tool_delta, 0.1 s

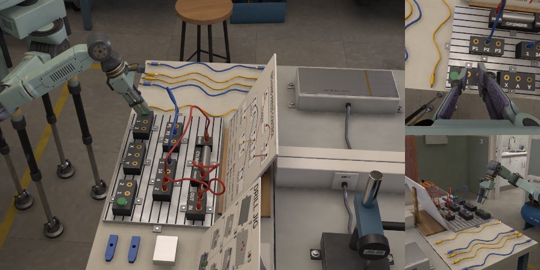R -209 1075 1299, 43 90 -2, 0 -2 -100, 20. Base. Camera 1199, -1 68 73, 100 2 0

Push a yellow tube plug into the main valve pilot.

R493457498499462503500 B500500500
